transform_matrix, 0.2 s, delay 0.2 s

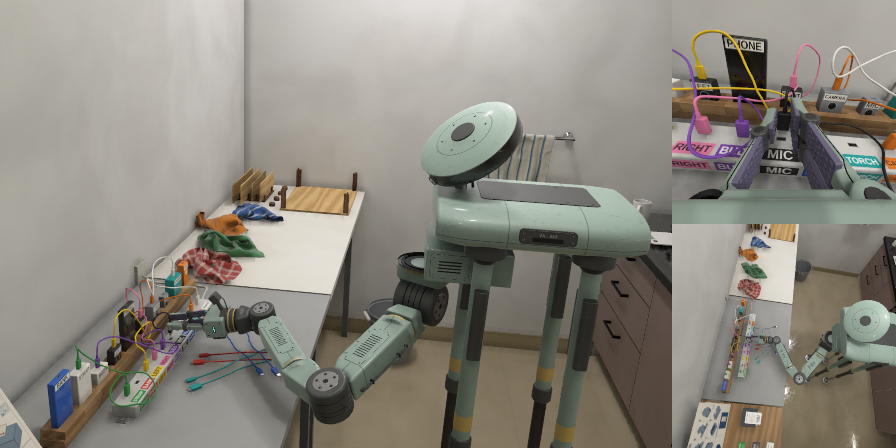R 873 -7 900, 99 -1 -17, 1 -100 10, 16. Base. Camera 281 1556 1734, 10 -94 -31, -99 -12 4
matrix: 0.165 0.011 0.986 0.873 0.098 -0.995 -0.005 -0.007 0.981 0.098 -0.165 0.900; gripper: 0.016
base: 0.000 0.000 0.000

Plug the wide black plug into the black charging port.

matrix: 0.165 0.011 0.986 0.874 0.098 -0.995 -0.005 -0.006 0.981 0.097 -0.165 0.888; gripper: 0.000
